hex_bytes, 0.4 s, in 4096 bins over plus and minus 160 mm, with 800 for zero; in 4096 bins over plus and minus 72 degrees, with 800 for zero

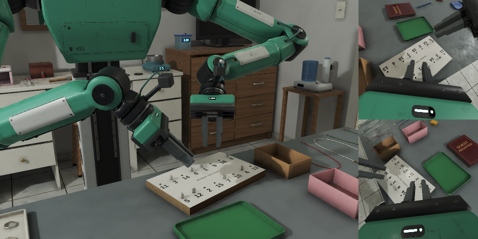R 13 271 600, 71 71 2, 3 0 -100, 18. L 76 282 719, -7 68 -73, -99 1 10, 20. Camera 1151, 0 30 95, 100 1 0

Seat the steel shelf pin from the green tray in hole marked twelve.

89780668F800800800D708A5806697800800800D05
